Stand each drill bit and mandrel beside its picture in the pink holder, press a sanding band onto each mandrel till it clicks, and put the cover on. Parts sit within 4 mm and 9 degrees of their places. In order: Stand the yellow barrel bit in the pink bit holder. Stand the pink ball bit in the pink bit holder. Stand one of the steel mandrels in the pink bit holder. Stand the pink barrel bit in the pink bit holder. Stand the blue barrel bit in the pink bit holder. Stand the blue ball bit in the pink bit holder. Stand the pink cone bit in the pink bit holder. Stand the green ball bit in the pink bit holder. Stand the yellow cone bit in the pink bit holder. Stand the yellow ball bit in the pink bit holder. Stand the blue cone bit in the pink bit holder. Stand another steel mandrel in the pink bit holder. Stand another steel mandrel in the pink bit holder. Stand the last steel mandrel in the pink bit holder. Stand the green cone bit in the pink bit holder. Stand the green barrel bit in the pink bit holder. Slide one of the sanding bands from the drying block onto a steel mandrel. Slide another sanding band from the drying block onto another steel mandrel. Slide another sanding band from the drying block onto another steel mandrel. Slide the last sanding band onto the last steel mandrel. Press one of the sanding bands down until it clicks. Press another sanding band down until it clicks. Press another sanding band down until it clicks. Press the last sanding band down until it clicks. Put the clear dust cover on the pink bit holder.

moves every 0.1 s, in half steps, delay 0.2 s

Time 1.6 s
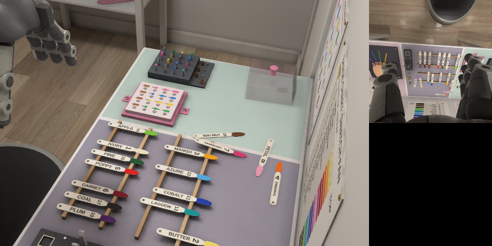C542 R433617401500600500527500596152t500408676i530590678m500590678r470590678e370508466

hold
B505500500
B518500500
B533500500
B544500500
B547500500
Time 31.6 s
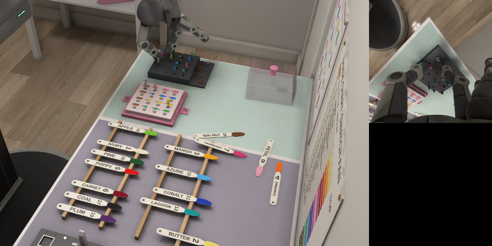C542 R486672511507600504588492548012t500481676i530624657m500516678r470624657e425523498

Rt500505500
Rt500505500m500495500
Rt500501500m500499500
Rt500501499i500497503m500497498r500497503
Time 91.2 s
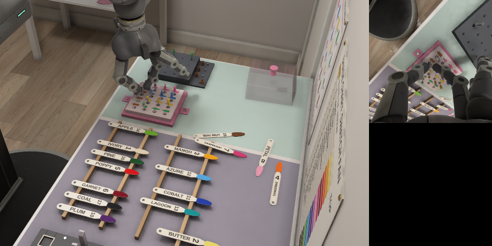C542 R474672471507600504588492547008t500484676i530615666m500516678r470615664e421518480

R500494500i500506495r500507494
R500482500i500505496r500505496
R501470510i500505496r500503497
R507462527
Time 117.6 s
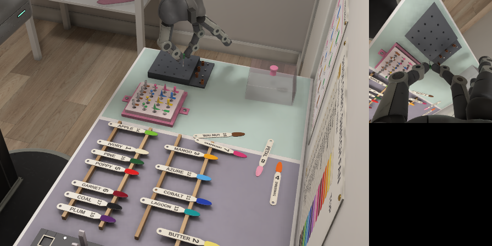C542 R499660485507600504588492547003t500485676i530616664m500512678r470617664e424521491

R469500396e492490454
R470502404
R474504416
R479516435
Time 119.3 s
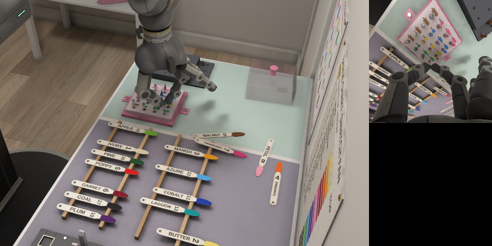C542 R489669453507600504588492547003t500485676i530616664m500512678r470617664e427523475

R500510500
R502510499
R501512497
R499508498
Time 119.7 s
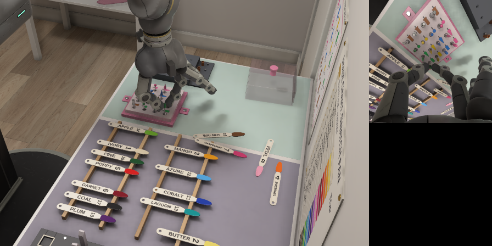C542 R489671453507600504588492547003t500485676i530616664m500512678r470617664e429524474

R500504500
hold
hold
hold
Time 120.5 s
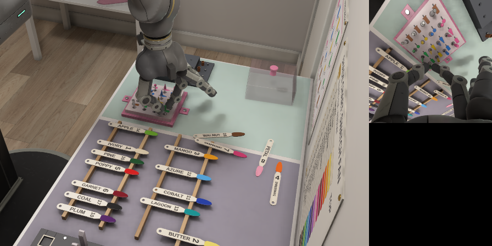C542 R490672453507600504588492547004t500485676i530616664m500512678r470617664e430525474

Rt500495500m500504500
Ri500501499m500504500r500501499
Ri500505496r500504497
Ri500507495r500506495
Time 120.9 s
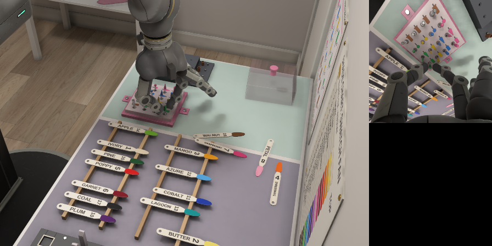C542 R490672453507600504588492547011t500481676i530616664m500516678r470616664e430525474

Ri500507495m500501500r500506495
Rr500505496
R500492500i500502498
R500482500i500502498
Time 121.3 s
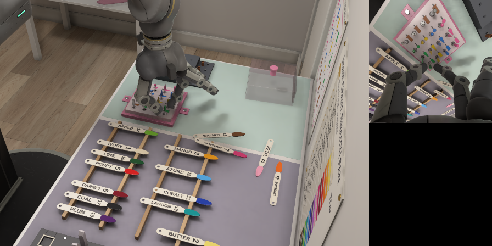C542 R490672453507600504588492547014t500480676i530623658m500518678r470622659e430525474

R505470509500498500500
R514462522500494500500
R531468544500486500500
R545484567500478500500
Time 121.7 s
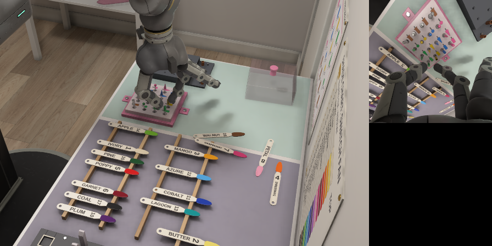C542 R491666455507600504587492549014t500480676i530622659m500518678r470625657e426522476

R555496578500472500500i500503497e523518534
R557502582500470500500
R557500582500470500500
R555500578500470500500
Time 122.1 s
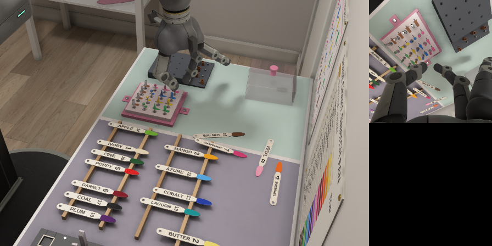C542 R501664469506600505578492563014t500480676i530622659m500518678r470625657e429523480

R548506570500474500500i500504496
R539518556502482499500
R526530537501488497500
R512538515
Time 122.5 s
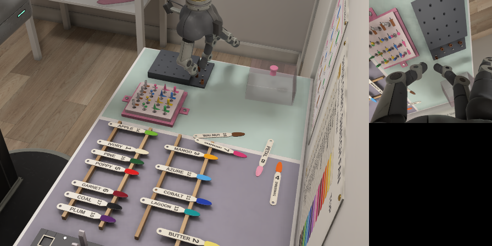C542 R513666486504600506562493578014t500480676i530622659m500518678r470625657e436531487

R501536504
R499526498
R499516498500498500500
hold
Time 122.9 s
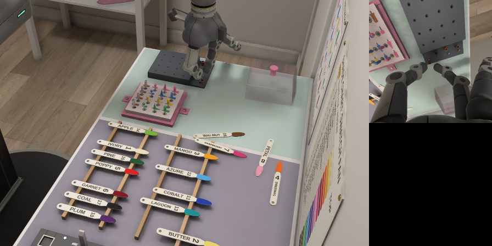C542 R514673488505600506560492580014t500480676i530622659m500518678r470625657e440535488

hold
hold
hold
R500506500
R501512502
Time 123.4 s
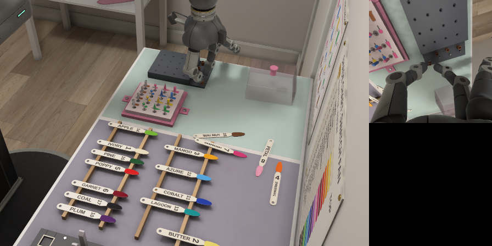C542 R514674488505600506559492580014t500480676i530622659m500518678r470625657e441536488

R501514502500502500500
R500514500
R499512498
R500510500
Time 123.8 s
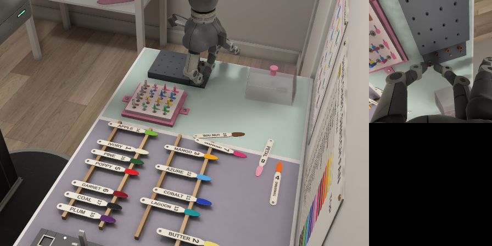C542 R514676489505600506560492580014t500480676i530622659m500518678r470625657e442537488

R500506500
R500504500
hold
hold
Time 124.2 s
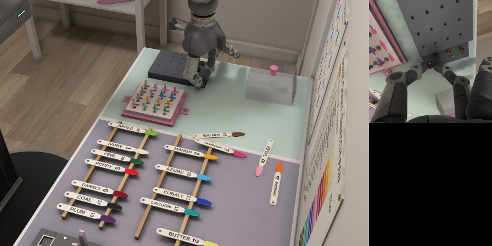C542 R514679488505600506560492580014t500480676i530622659m500518678r470625657e443538488

Rt500505500i500503498m500495500
hold
Rt500506500m500494500
Rt500506500m500494500
Rt500501500m500499500
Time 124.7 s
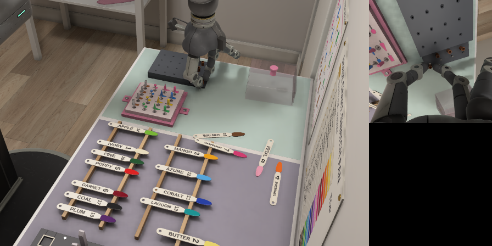C542 R514679489505600506560492580007t500483676i530624658m500514678r470625657e443538487

Rt500502498i500498502m500496498r500498501
R500500500t500502498i500495504r500497503
R500490500i500493506r500497503
R500474500i500494505m500498499r500494505
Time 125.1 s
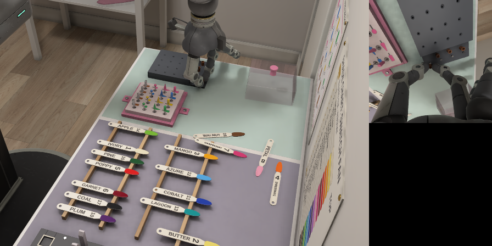C542 R514678488505600506560492580005t500484676i530624658m500513678r470623658e443538487

R500456500500502500500i500496503r500497503
R494444500500506500500
R472442493500512500500
R443450484500516500500i500499501m500497499e446450504
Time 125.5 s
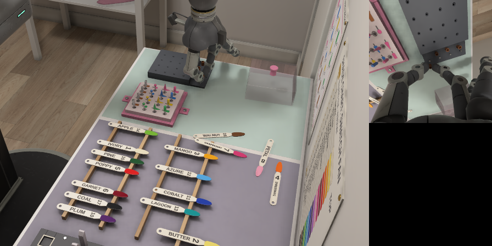C542 R514672489505600506561492579005t500484676i530617663m500513678r470616664e438533488

R422472477500522500500e444452503
R413492476501524502500e448458497
R410500475501524502500e454464495
R417500476501522502500
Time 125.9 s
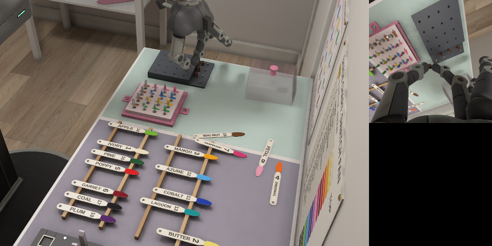C542 R501663485507600506571491569005t500485676i530616664m500513678r470618663e426522488

R428500481501516502500
R438502482498512501500
R450502484498510501500
R460504489501506502500
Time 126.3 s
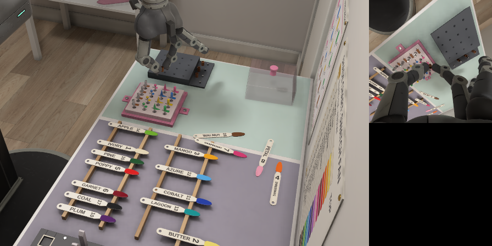C542 R485663481507600505580491559005t500485676i530616664m500513678r470618663e419517486

R475510494
R490514497
hold
R498502501498500501500
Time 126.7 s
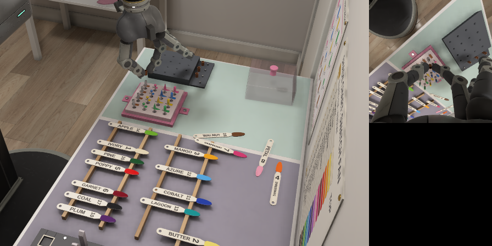C542 R476665478507600505583491555005t500485676i530616664m500513678r470618663e416515485

hold
hold
R502506499
R503512501
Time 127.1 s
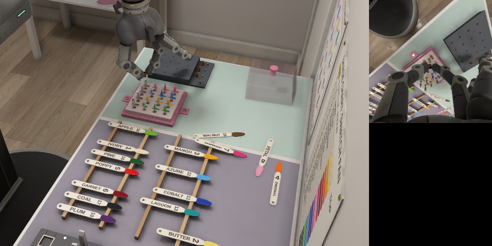C542 R476665478507600504583492555005t500485676i530616664m500513678r470618663e416515485

R503514501
R502512499
R500508500
R500508500
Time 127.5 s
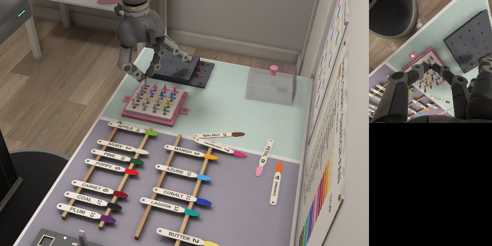C542 R476668478507600504583492555005t500485676i530616664m500513678r470618663e418517485

R499510498
R499512498
R497512499
R497510499
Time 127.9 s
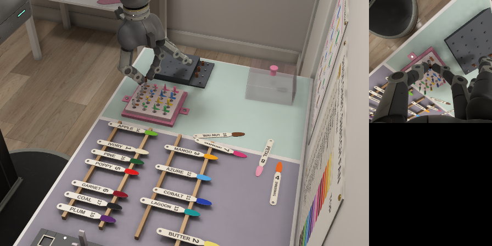C542 R476670478507600504583492555005t500485676i530616664m500513678r470618663e420518485

hold
hold
R500500500
hold
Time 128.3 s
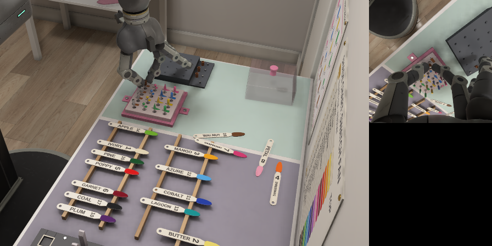C542 R476672478507600504583492555005t500485676i530616664m500513678r470618663e421518485

hold
Rt500501500m500498500r500501499
Rt500499500m500501500r500501500
Rt500498500m500502500
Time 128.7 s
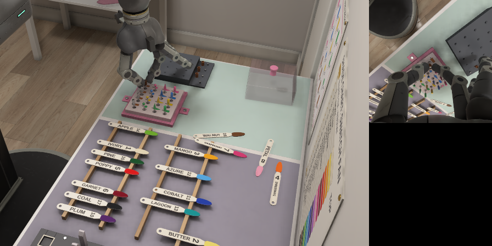C542 R476672478507600504583492555005t500485676i530616664m500513678r470617663e421518485

Rt500497500m500503500r500501499
hold
Ri500503498m500502500r500502498
Ri500506496r500504496
Ri500507495r500505496
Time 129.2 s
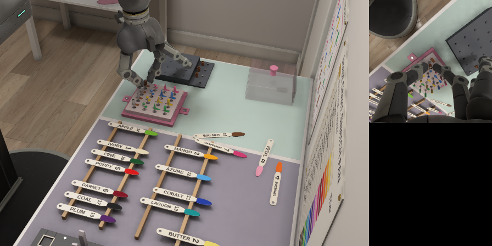C542 R476672478507600504583492555011t500482676i530616664m500516678r470618663e421518485

R500492500i500505496r500505496
R500478500i500503497
R513468508500498500500r500501499
R537464521500492500500i500502498r500502498
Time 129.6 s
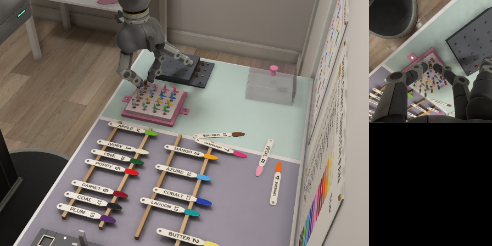C542 R476670478507600504583492555012t500481676i530622659m500517678r470624658e419517485

R562474537500484500500
R581490548501478502500
R591500553501472502500r500503497
R592500554500470500500
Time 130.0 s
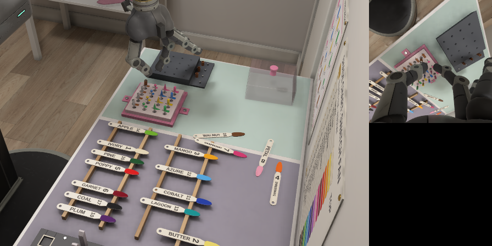C542 R484664482507600505580492560012t500481676i530624657m500517678r470622659e419517487

R584500551501474497500e543538521
R573500544501480497500
R559508534500486500500
R545516526r500504496
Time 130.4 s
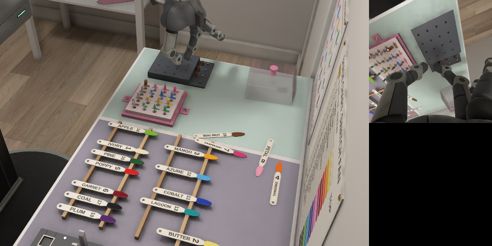C542 R503664494505600506565492575012t500481676i530625657m500517678r470622659e430525491

R527522516501498497500
R513520506
R502514499
R500506500
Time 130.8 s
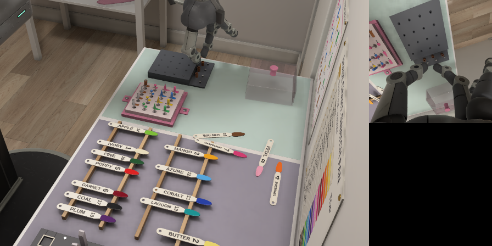C542 R514668500504600506560493580012t500481676i530625657m500517678r470622659e437533494

hold
hold
hold
R500506500
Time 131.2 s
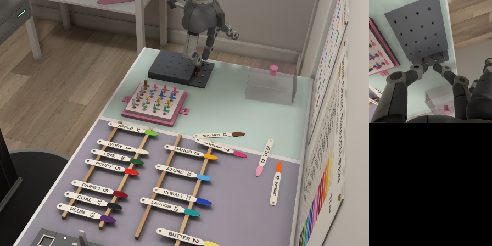C542 R514669500505600506560492580012t500481676i530625657m500517678r470622659e438533494

R501514502
R500518500
R500520500
R498518501
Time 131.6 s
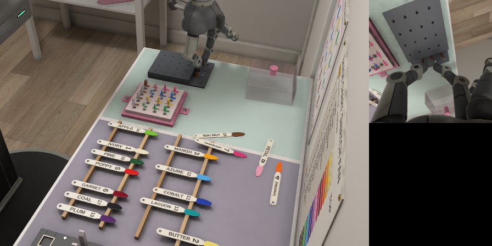C542 R514672500505600506560492580012t500481676i530625657m500517678r470622659e439535494

R500512500
R500506500
R500504500
R503502497
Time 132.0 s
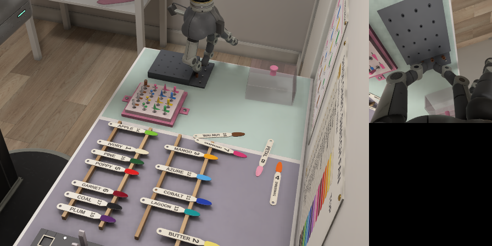C542 R514674500505600506560492580012t500481676i530625657m500517678r470622659e440536494

R506502494
R510502492t500499500
R510502492
R510502492
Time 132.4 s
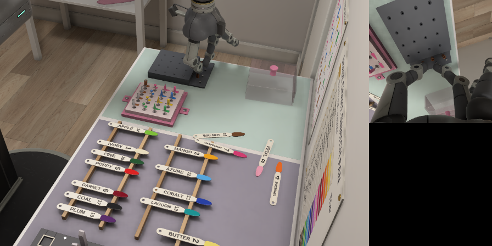C542 R515675499505600506560492580011t500482675i530625657m500517678r470622659e441537493

R510502492
R510500492t500498501
R508500493
R508500493
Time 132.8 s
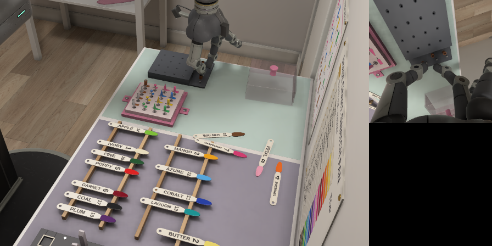C542 R517675498505600506560492580011t500482675i530625657m500517678r470622659e442538493

R508500493
R507498495
R501494497500498500500
R499492498500488500500
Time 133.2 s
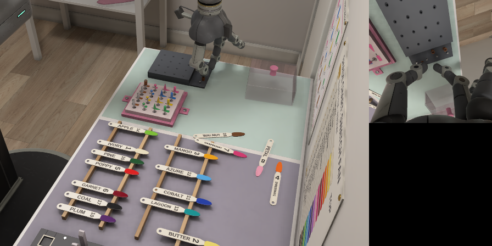C542 R519675497505600506560492580013t500481676i530625657m500517678r470622659e443539492

R497492499500478500500t500501500
R499496496500470500500
R497498497500466500500
R497500497500466500500
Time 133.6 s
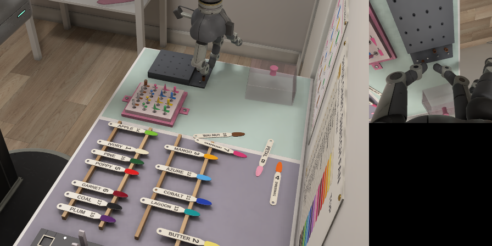C542 R518673496504600507547492588013t500481676i530625657m500517678r470622659e443538489

R497500497500464500500
R499500496500464500500
R499500496500466500500
R497500499500466500500
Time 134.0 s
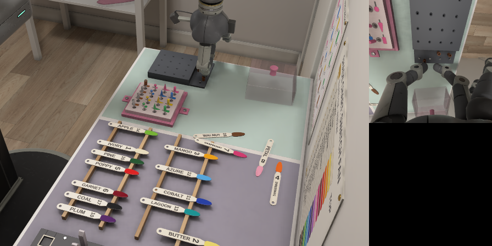C542 R518673495502600508522492597012t500481676i530625657m500517678r470622659e443538485

R497502497500466500500e504504492
R497502499500466500500
R499500496500464500500
R499500496500464500500
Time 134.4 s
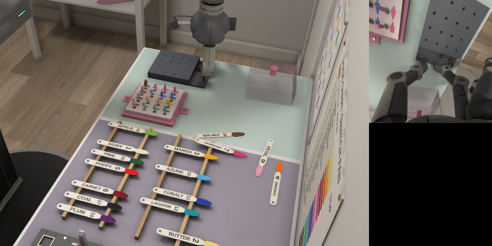C542 R517674495500600508495492600012t500481676i530625657m500517678r470622659e444539483

R497502497501466502500
R497502497501466502500
R499500498500466500500
R497500499500466500500
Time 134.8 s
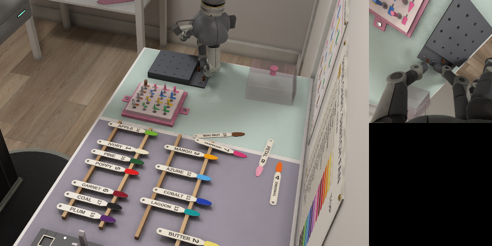C542 R517674494497600508468492594012t500481676i530625657m500517678r470622659e445540480

R497500497500466500500
R499502496500464500500
R497502497500464500500
R497502497500466500500
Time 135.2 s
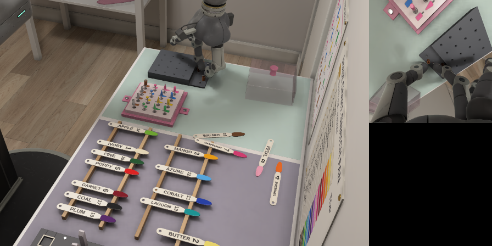C542 R516674494495600506444492582012t500481676i530625657m500517678r470622659e445541477

R497500497500468500500
R497500497500480500500
hold
hold
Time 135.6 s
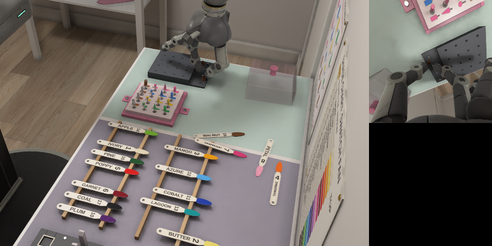C542 R516674493494600505427492568012t500481676i530625657m500517678r470622659e446541475

hold
R501502497t500498500m500501500
R501506496
R501508496
R499508498
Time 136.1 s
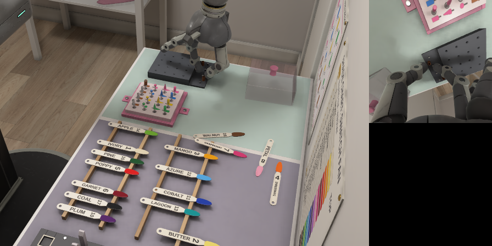C542 R516674493494600505427492568013t500481676i530625657m500517678r470622659e446541475

R500510500
R500514500
R500514500
R500510500
